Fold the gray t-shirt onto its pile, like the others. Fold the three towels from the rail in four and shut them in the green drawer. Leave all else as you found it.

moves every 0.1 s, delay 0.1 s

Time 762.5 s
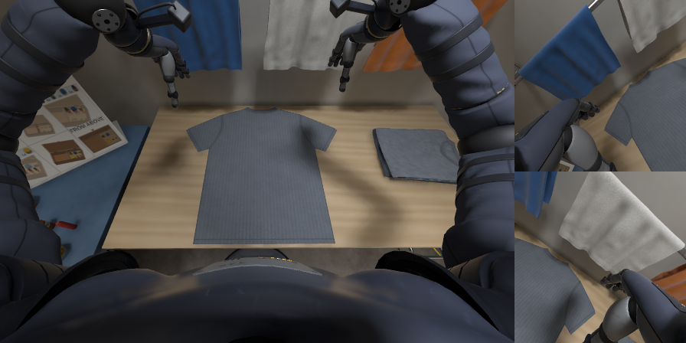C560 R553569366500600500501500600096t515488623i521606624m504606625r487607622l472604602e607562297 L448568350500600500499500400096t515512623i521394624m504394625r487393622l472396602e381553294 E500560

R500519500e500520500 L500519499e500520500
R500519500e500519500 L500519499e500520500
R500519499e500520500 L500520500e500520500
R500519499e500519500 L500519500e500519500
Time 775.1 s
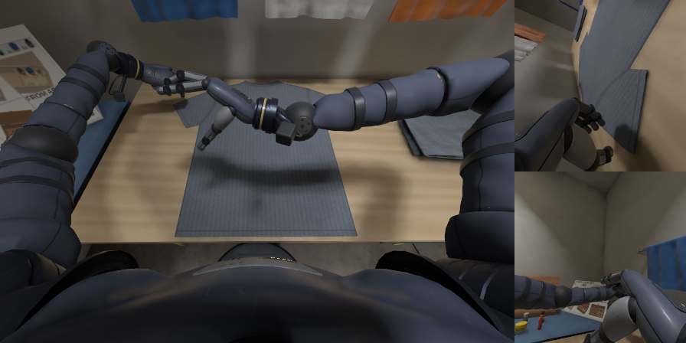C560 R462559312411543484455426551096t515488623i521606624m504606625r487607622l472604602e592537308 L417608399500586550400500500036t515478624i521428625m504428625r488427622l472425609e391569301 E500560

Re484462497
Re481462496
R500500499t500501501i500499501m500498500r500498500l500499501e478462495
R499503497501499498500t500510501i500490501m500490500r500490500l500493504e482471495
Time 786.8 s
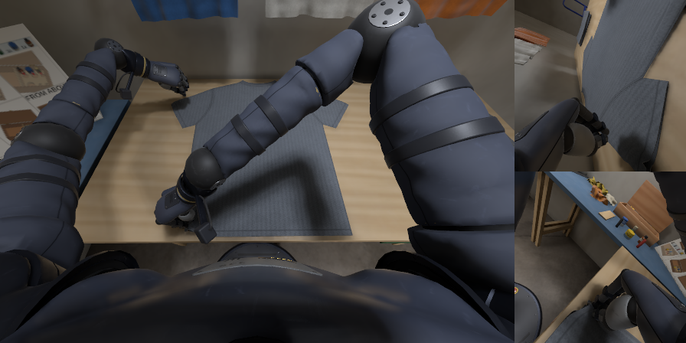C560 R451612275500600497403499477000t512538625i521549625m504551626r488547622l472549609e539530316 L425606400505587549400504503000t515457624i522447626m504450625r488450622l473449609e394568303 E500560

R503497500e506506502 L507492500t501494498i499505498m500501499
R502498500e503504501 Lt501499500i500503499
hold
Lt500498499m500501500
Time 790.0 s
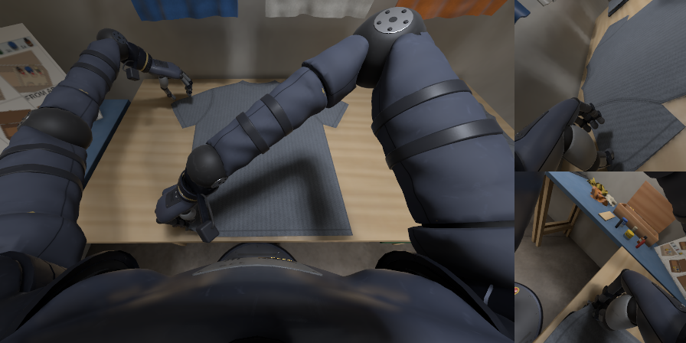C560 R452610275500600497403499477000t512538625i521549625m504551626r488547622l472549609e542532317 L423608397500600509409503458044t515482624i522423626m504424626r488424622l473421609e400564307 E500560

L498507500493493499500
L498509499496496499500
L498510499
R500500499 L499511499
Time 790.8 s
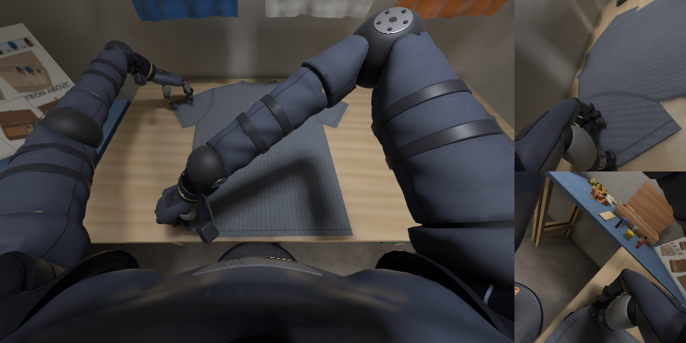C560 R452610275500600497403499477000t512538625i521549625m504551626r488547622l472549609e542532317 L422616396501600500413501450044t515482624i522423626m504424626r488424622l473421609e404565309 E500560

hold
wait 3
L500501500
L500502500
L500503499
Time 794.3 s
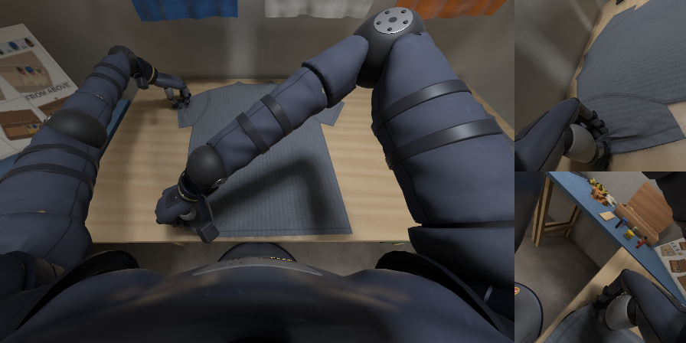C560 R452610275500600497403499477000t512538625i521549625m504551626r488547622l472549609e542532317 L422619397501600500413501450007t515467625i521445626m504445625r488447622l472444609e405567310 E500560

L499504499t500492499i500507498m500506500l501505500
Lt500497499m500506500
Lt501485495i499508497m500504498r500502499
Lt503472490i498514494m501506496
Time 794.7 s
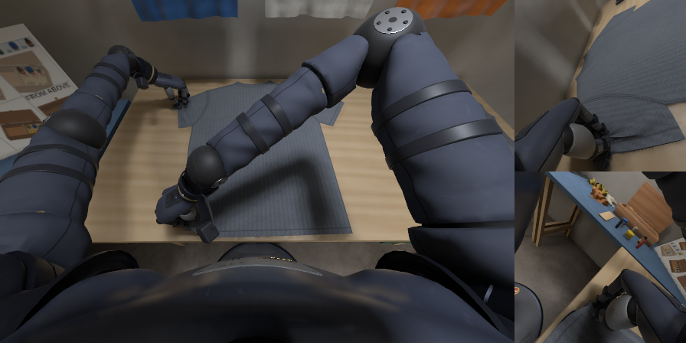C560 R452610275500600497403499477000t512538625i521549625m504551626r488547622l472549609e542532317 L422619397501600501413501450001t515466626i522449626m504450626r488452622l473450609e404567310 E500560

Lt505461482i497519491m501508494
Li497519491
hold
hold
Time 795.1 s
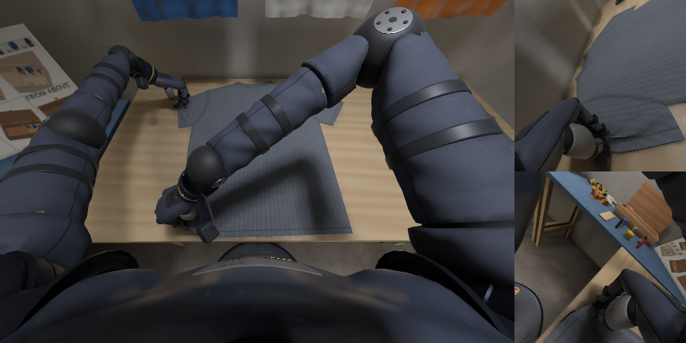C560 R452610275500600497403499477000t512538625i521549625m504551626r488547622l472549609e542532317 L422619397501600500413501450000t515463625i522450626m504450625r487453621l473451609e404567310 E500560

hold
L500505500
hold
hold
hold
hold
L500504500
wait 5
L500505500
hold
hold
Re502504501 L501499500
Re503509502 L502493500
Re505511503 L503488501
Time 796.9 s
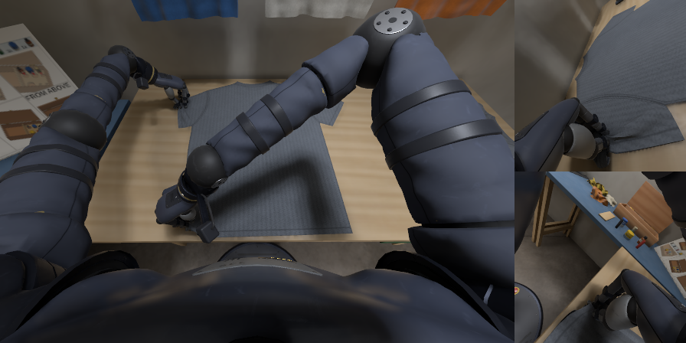C560 R452610275500600497403499477000t512538625i521549625m504551626r488547622l472549609e542533317 L422618397501600500413501450000t515463625i522450626m504450625r487453621l473451609e404567310 E500560

L504484500
R501499499e503511502 L505484499
Re504512502 L506484500
R501500500499499500500e505510502 L507484501
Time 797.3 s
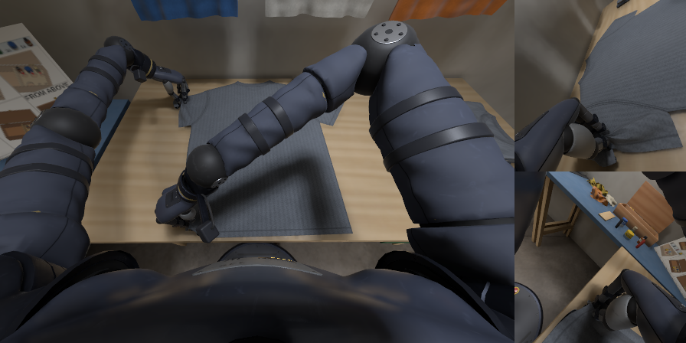C560 R452610275500600497403499477000t512538625i521549625m504551626r488547622l472549609e544537318 L423612396501600500413501450000t515463625i522449626m504450625r487453621l473451609e403565309 E500560

Re505511502 L508484500
R501500500e505511502 L509484500500501501500
R502500500e504511501 L509484500
R503499500500500501500e506511501 L512483500501502500500
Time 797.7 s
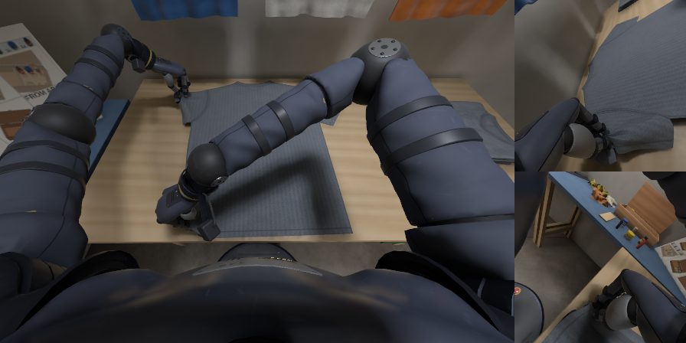C560 R453610275500600496403499476000t512538625i521549625m504551626r488547622l472549609e546542318 L427606397500600500413500450000t515463625i522449626m504450625r487453621l473451609e402562309 E500560

R504498500500500502500e508509501 L513484499502503500500
R504498500e508507501 L515484499503503500500
R505497500500500501500e509504501 L516484500503503500500
R506497499500500502500e510500501 L518484500502503500500
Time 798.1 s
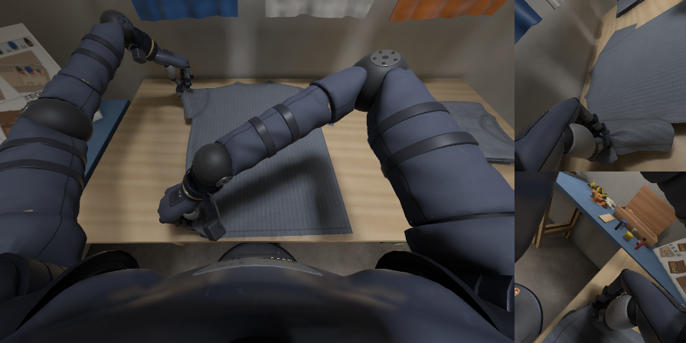C560 R454609275498600496403497476000t512538625i521549625m504551626r488547622l472549609e549546319 L432598396500600503411501454000t515463625i522449626m504450625r488453621l473451609e402560309 E500560

R507497500 L520485500502503500500
R508497500500500501500 L521487500503503500500
R508497499500500502500 L521489500503503500500
R508497500 L521490500503503501500
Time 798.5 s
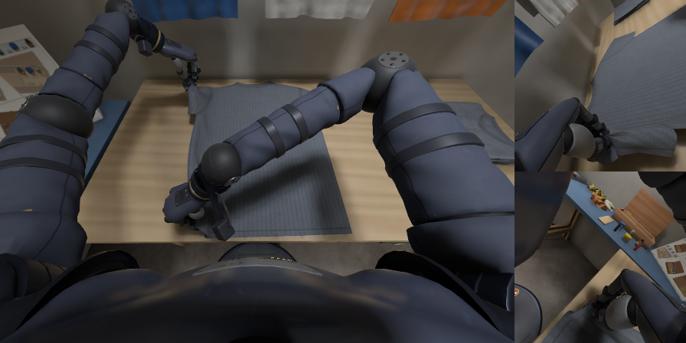C560 R457609275496600496403495476000t512538625i521549625m504551626r488547622l472549609e553546319 L441593397500600507409503458000t515463625i522449626m504450625r488453621l473451609e403559310 E500560

R509498500500500502500 L522492500503504502500
R509498500500500503500 L524493499503504502500
R510499500500500504500 L525493499503504503500
R510499500500500504500 L526494500503504503500
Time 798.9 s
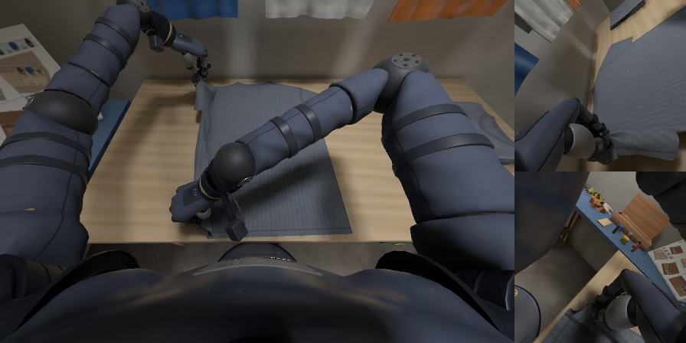C560 R461607275492600496403491476000t512538625i521549625m504551626r488547622l472549609e558547319 L450589397498599511407502463000t515463625i522449626m504450625r488453621l473451609e406558312 E500560

R510499500500501503500 L526495500503503503500
R510499501500501503500 L526498500503503503500
R510500500500500503500 L525499500503503504500
R510501500500500504500 L525502500503503504500
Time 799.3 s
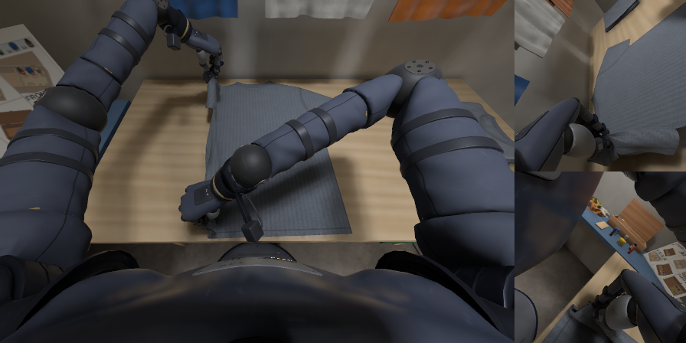C560 R465607276487599496404486477000t512538625i521549625m504551626r488547622l472549609e565549318 L461587397494598516405499468000t515462625i522449626m504450625r488453621l473451609e411557314 E500560

R510502500500500504500 L526504500503504504500
R510503500499500504500 L525507500503503505500e513497505
R510504500500500504500 L525508500503503505500
R510504500500500503500 L523509500503503504500
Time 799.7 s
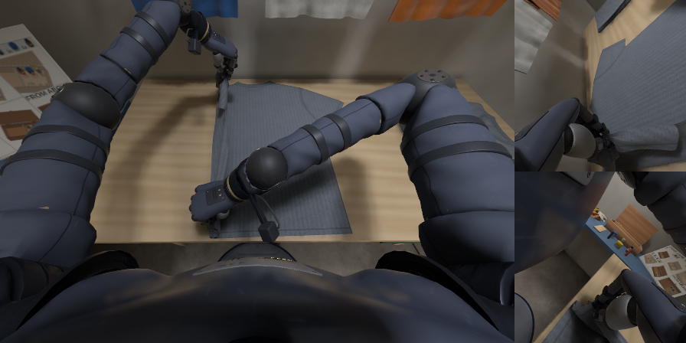C560 R469607276481598496405480477000t512538625i521549625m504551626r488547622l472549609e573553316 L472589397488597521404494472000t515462625i522449626m504450625r488453621l473451609e417556316 E500560

R509503499500500503500 L522510500503503504500
R508504499500500504500 L521511500503502505500
R507504500500500504500 L520511500503502504500
R507504500500500504500 L519513500503502504500
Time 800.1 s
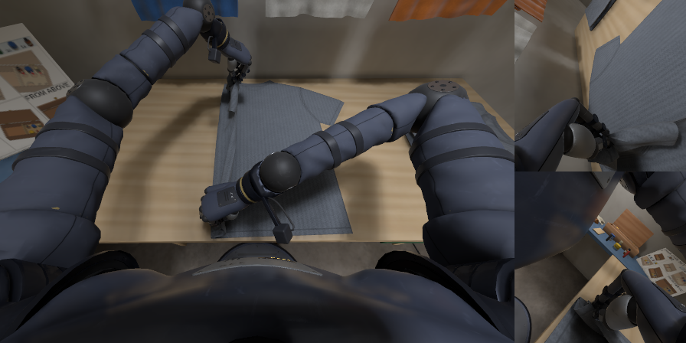C560 R473609275475597496406475477000t512538625i521549625m504551626r488547622l472549609e580556314 L482593397482595526404488476000t515462625i522449626m504450625r488453621l473451609e423556318 E500560

R507504500500500503500 L517515499502501504500
R506504501500500503500 L516515499502501504500
R505504501500500503500 L515515500503501504500
R505504500500500503500 L514515500503501504500
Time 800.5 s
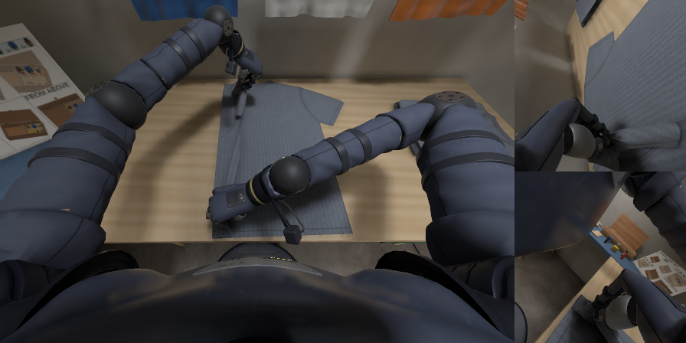C560 R475611276470595496407470477000t512538625i521549625m504551626r488547622l472549609e586560311 L489599397477593529404483477000t515462625i522449626m504450625r488453621l473451609e429558319 E500560

R505504500500500503500 L513516500502501503500
R505504500500501503500 L512515500501501503500
R505504500500500503500 L512514499501501503500
R505504500500500503500 L511514500502501504500
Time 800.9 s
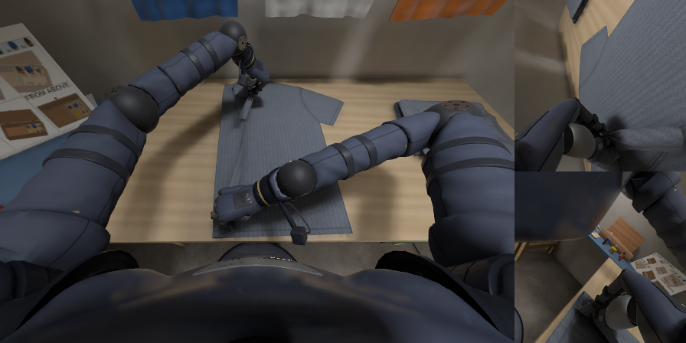C560 R477612276466594497409466477000t512538625i521549625m504551626r488547622l472549609e590563308 L495605397473591532405479478000t515462625i522449626m504450625r488453621l473451609e435561319 E500560

R504505500500500503500 L510514500501501503500
R503505500500500503500 L509513500501501503500
R503504500 L508513500501501503500
R503504499500500502500 L507512500501501503500
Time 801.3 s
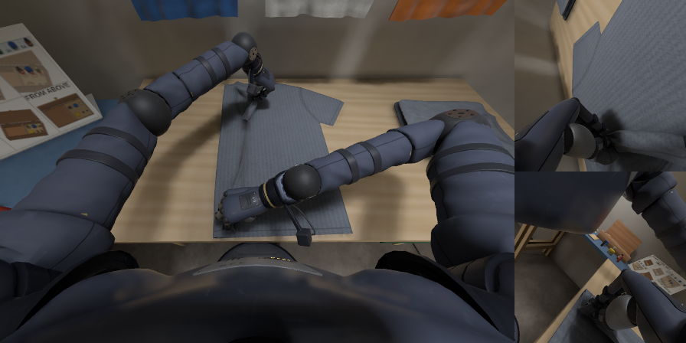C560 R479614276462592497410462477000t512538625i521549625m503551626r488547622l472549609e594565306 L499611397469588534406475479000t515462625i522449626m504450625r488453621l473451609e440563319 E500560

R502503499 L506510500
R502502500500500501500 L504506500500500501500
hold
hold
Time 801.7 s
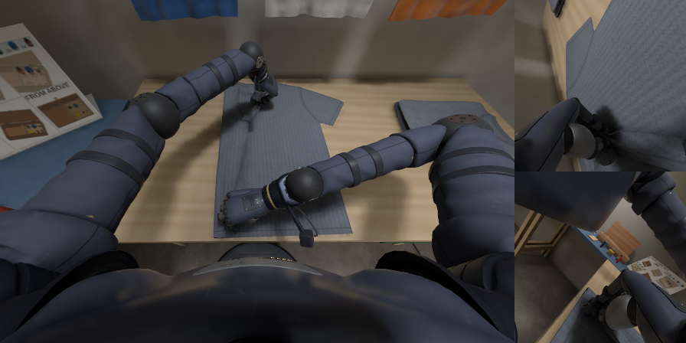C560 R480616276460591497411460477000t512538625i521549625m503551626r488547622l472549609e596566304 L502616398466587535406472479000t515462625i522449626m504450625r488453621l473451609e444564318 E500560

hold
hold
hold
R500500500500500502500t506532485i498483492m501490495r500501500l500501500 L501499500501500501500t504467484i497518491m501507496r500499500l499499500
R501500499500501503500t505517492i499495497m501500497r500507500l497508501 L502498500501499503500t502482492i498506497m501498499r499491501l498492501
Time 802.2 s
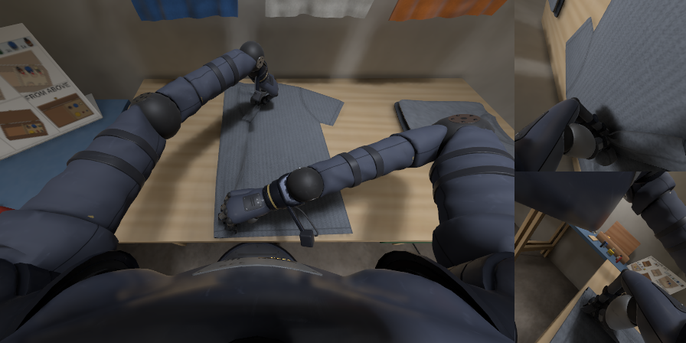C560 R480616276459591497411460477000t512538625i521549625m503551626r488547622l472549609e596566304 L502616398466587535406472479000t515462625i522449626m504450625r488453621l473451609e445564318 E500560

R502499499500501503500t503495499i500512500m501509498r499517501l498517501 L504497500502499503500t500505499i499489500m500486500r499484501l498480501
R503499500500500503500t502483500i500519501m501515500r499521501l500523500 L504496500502499503500t500517500i499483500m500482500r500474502l500478500
R502499500500500503500t503480500i500521499m500519500r501514500l502517499 L504496499502499503500t500519501i500482499m500485500r500482500l501486499e504493501
R502499500500501503500t501485501i500514500m500514501r501507499l502508499 L504497500501499503500t500515500i500486499m500489500r501490499l501493499
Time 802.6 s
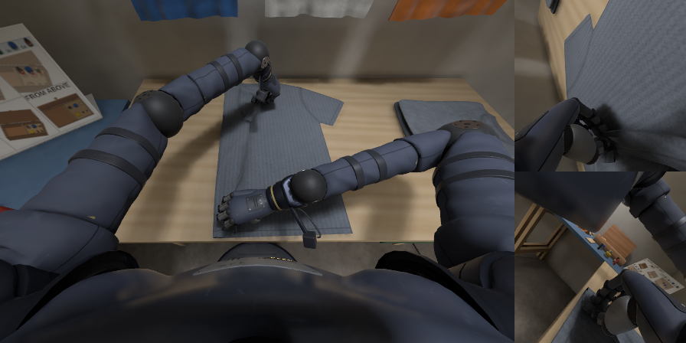C560 R481615276455589497413456478017t515531624i521563626m504562625r487565623l471568610e599568302 L503614398461585537408468477019t515470624i521437626m504436625r487433623l471431610e446563318 E500560

R503498499500501503500t500495500i500505499m500506500r501505499l501503500 L504497500501499502500t500505500i500495499m500495500l501497499
R503498500500500504500 L505497499502499502500t500500499l501497500
R503497500500500504500t500501500i500499500 L506496498502499502500t500499500
R504497500500500503500t500501500 L505496499502499501500
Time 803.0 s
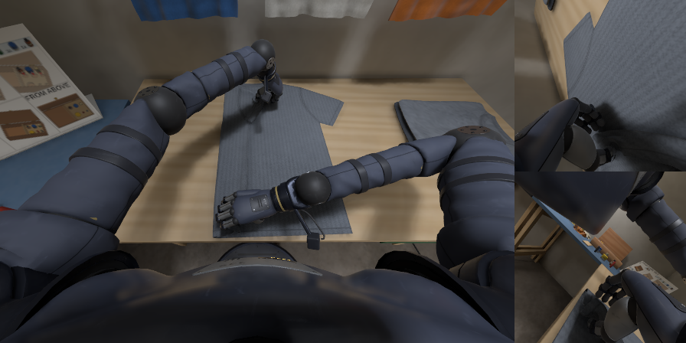C560 R482614276450587497416451478035t515521624i521572625m504572625r488571622l472573609e602569300 L505613397458582538410465475035t515478624i521428625m504428625r488428622l472426609e449561319 E500560

R504497500500500503500 L505496499502499501500
R504497500500500503500 L506496498
R505496500500500502500 L506495498501500501500
R505495500500500502500 L506494499502500500500
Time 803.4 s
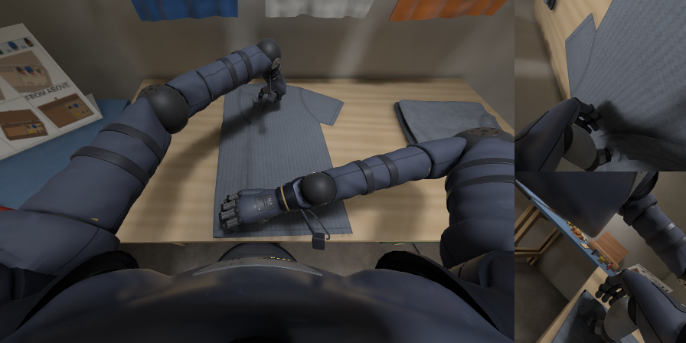C560 R483613276446584497418447478034t515522624i521571625m504571625r488571622l472574610e605568298 L507611397456581540410465473035t515478624i521428625m504428625r488428622l473426609e450560318 E500560

R504495500 L506494498
R504495500500500501500 L506494498501500500500
R505494500500500501500 L506493498501500500500
R505494500500500501500 L506493499501500500500
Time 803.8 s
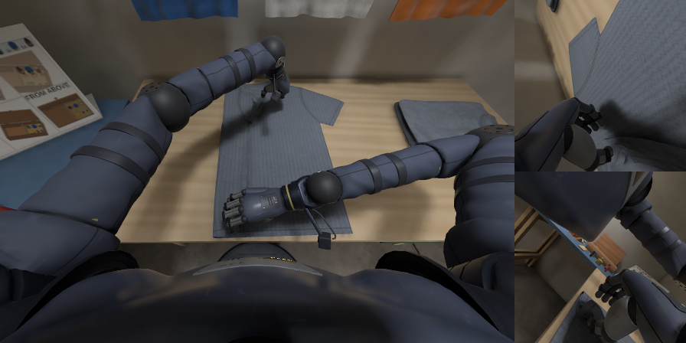C560 R485611276445583498419446478034t515522624i521571625m504571625r488571622l472574610e607565296 L510609396456580541410465472035t515478624i521428625m504428625r488428622l473426609e451559319 E500560

R503496500 L504496499501500500500
R501499500
hold
hold
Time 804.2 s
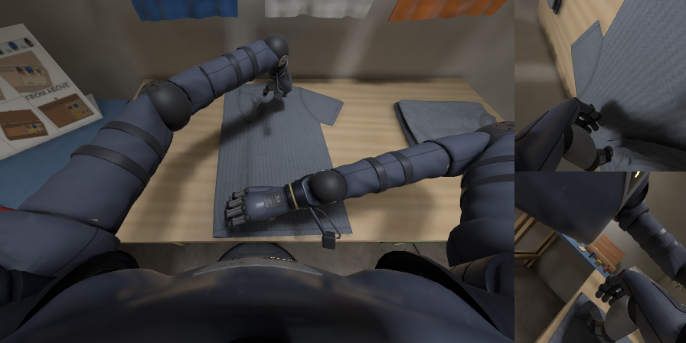C560 R487609276444583498419445478034t515522624i521571625m504571625r488571622l472574610e608563296 L511607396456579542410466472035t515478624i521428625m504428625r488428622l473426609e452558319 E500560

R497498501500500499500 L495499499498499499500
R495495501500500498500 L490498499497499497500
R493494502500500497500 L487498499496499496500
R491494502500500497500 L487498499495498496500
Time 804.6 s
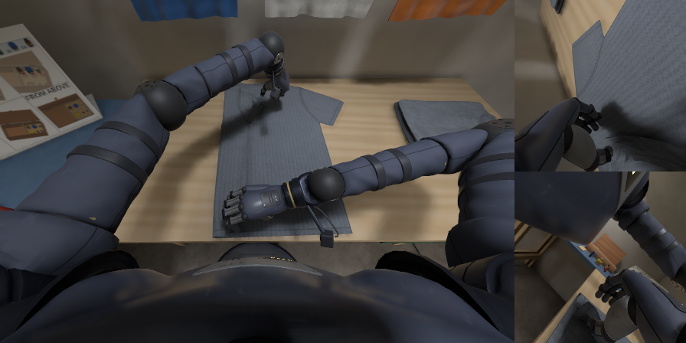C560 R485608276446584497418447478034t515522624i521571625m504571625r488571622l472574610e607562297 L509607396458582539410467472035t515478624i521428625m504428625r488428622l473426609e450558319 E500560

R491495502500500497500 L487498499495498496500
R492495502500500497500 L487498498495498495500
R491496502500499497500 L486499498494497495500
R490496503500499497500 L485499499494497495500
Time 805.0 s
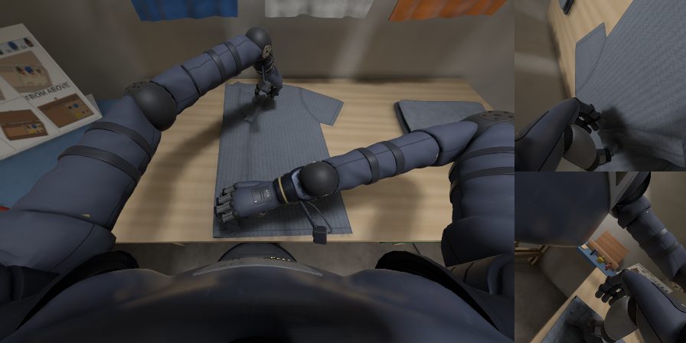C560 R482606277450586497416450478034t515522624i521571625m504571625r488571622l472574610e603561301 L503606395463587532409471472035t515478624i521428625m504428625r488428622l473426609e444559319 E500560

R489497503500500496500 L485499499494497495500
R489497502500500496500 L485499499493497494500
R489498501500500496500 L485499499493498494500
R488498502500500496500 L485499499493497494500
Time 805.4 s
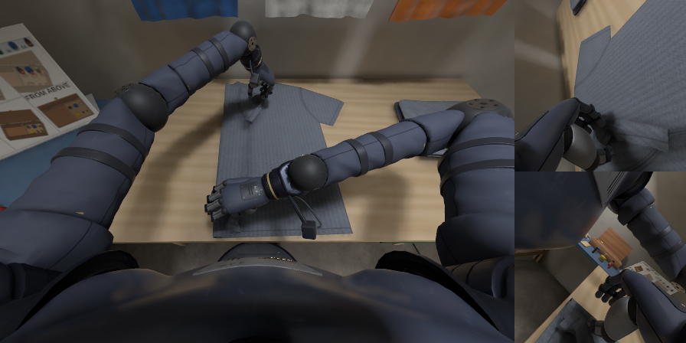C560 R477605278455589497413455478034t515522624i521571625m504571625r488571622l472574610e596559306 L497606394469593521408476470035t515478624i521428625m504428625r488428622l473426609e439560319 E500560

R487499502500500496500 L485499499493497494500
R487499501500500496500 L484500500493497494500
R487500500500500496500 L484500500494498495500
R486501500 L485501499496498497500e489499499
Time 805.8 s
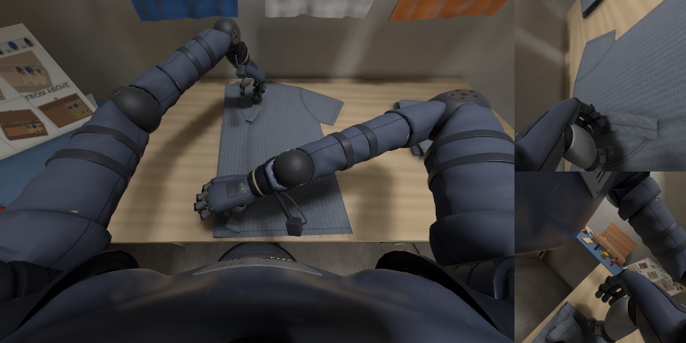C560 R472604279461592496411461478034t515522624i521571625m504571625r488571622l472574610e588558310 L490606393477597510407481469035t515478624i521428625m504428625r488428622l473426609e435561319 E500560

R484505499 L484506499498499499500
R484510500 L485510499
R488513500 L489513499
R493515500501500500500 L494515499
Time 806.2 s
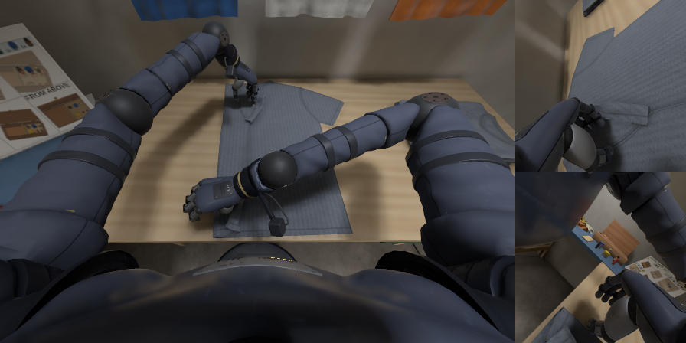C560 R465607279462592496410462478034t515522624i521571625m504571625r488571622l472574610e580561313 L484609393479597507407482468035t515478624i521428625m504428625r488428622l473426609e430562318 E500560

R498517499 L499516498
R502517500500500500500 L502517498
R507511500 L506512497
R511505500 L510504496
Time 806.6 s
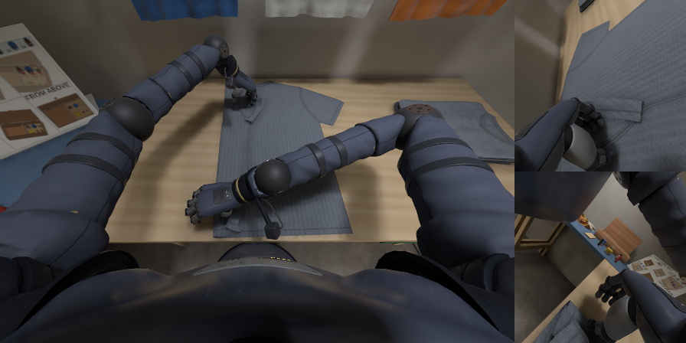C560 R465614279462593496410462478034t515522624i521571625m504571625r488571622l472574610e579567313 L484616392479597507407482468035t515478624i521428625m504428625r488428622l473426609e429566317 E500560

R515501500 L514500495
R519500500 L518500494
R519501500 L519500494
R518501499e515488495 L518500494
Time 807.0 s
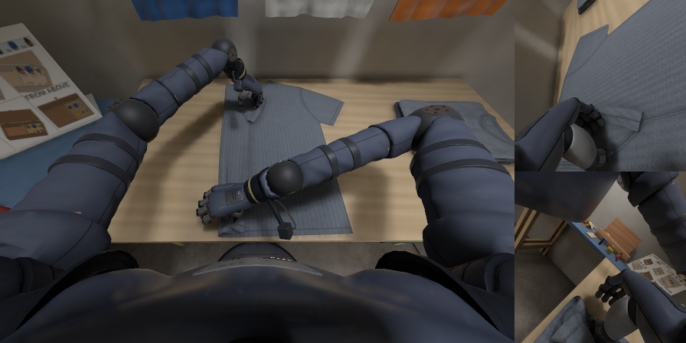C560 R472615279462592497410462478034t515522624i521571625m504571625r488571622l472574610e585566310 L490617390479597507407482468035t515478624i521429625m504428625r488428622l473426609e431567317 E500560

R517500500e515487495 L517500495
R516500500 L517500495
R515500500 L516500495
R514500500 L515500495i500500501
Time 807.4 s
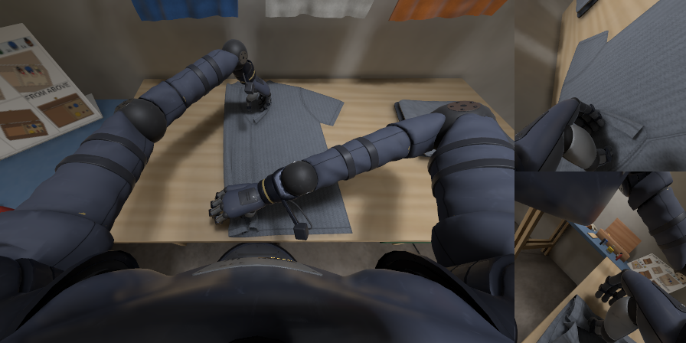C560 R479615279462592497410462478034t515523624i521571625m504571625r488571622l472574610e593561308 L498617388479597507407482468035t515478624i521429625m504428625r488428622l473426609e435567318 E500560

R513500500 L513500496
R511500500 L512500496
R510499500 L511499497
R508498500t500499501 L509498497i500499500
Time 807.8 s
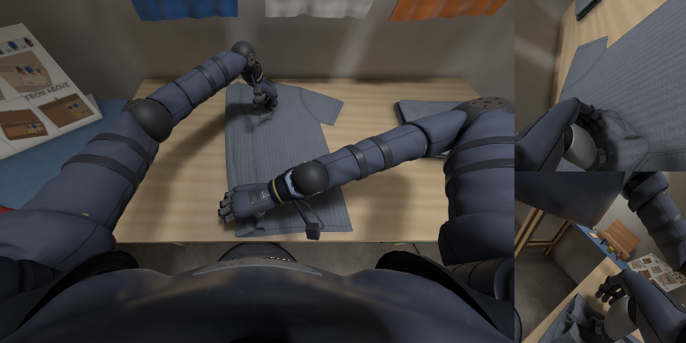C560 R484615279462592497410462478033t515523624i521571625m504571625r488571622l472574610e598558305 L503617386479597507407482468034t515478624i521429626m504428625r488428622l473426609e439567318 E500560

R507495500 L506495498
R506492501 L505492498e501494501
R505490501 L505489498e501491502
R504491501 L505489498
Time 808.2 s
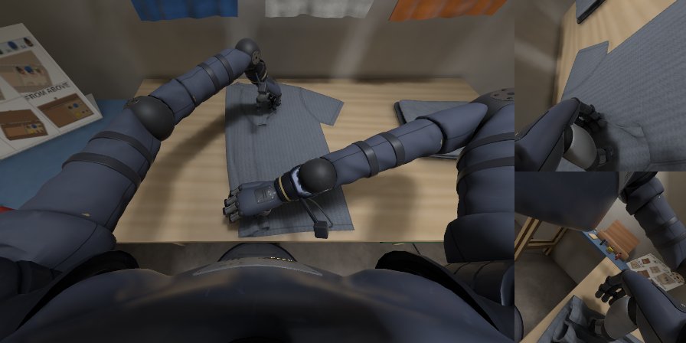C560 R487613279462592497410462478034t515522625i521571625m504571625r488571622l472574610e600552304 L506614385478597507407482468035t515478624i521429626m504428625r488428622l473426609e440566318 E500560

R502494500t500500499 L503493499
R500498500
hold
hold
